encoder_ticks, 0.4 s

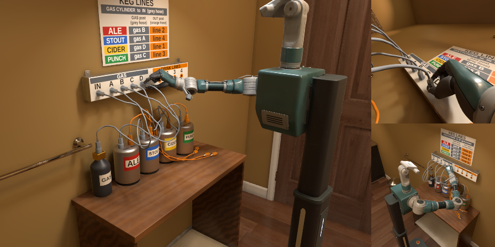R joints 74 22 -78 78 34 19 17, 668 172 453, 61 74 -30, -17 49 86, 5, tips 16 33 124, 16 60 125, 7 45 62, -10 43 56, -22 42 51. Torso joints 785. Base. Camera -442 1031 727, 67 -67 -32, -71 -71 1
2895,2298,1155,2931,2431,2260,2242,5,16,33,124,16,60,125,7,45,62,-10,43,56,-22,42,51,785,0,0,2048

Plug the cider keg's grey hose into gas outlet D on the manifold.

2901,2289,1147,2908,2429,2272,2250,0,20,68,107,23,27,108,7,45,62,-10,43,55,-22,42,50,785,0,0,2048
